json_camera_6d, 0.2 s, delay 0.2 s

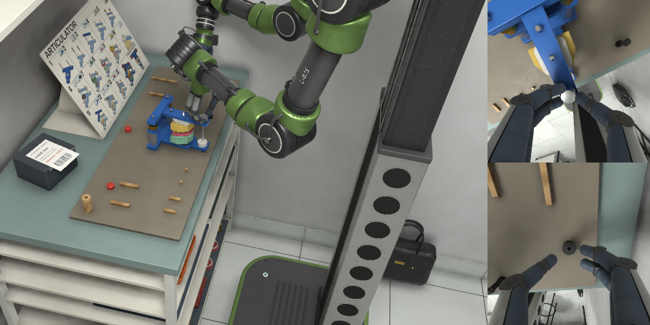R -135 -307 1810, -8 73 68, 20 -66 73, 34, tips 0 -26 146, 12 25 147, -12 25 146. L -112 -133 1527, -9 73 68, 71 -43 56, 15, tips 0 18 144, 12 -13 146, -12 -15 146. Base. Camera 1947, 8 -73 -68
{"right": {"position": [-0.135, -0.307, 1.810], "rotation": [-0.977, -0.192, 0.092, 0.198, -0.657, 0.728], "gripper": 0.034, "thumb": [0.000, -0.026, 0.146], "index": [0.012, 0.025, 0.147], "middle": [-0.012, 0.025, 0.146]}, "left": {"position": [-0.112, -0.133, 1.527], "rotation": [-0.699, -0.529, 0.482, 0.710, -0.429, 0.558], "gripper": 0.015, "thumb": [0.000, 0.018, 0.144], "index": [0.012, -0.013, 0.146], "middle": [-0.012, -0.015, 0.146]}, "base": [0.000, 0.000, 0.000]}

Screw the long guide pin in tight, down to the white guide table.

{"right": {"position": [-0.135, -0.307, 1.810], "rotation": [-0.977, -0.192, 0.092, 0.198, -0.657, 0.728], "gripper": 0.034, "thumb": [0.000, -0.026, 0.146], "index": [0.012, 0.025, 0.147], "middle": [-0.012, 0.024, 0.146]}, "left": {"position": [-0.110, -0.133, 1.527], "rotation": [-0.464, -0.628, 0.625, 0.882, -0.268, 0.387], "gripper": 0.018, "thumb": [0.000, 0.020, 0.144], "index": [0.012, -0.014, 0.146], "middle": [-0.012, -0.017, 0.146]}, "base": [0.000, 0.000, 0.000]}
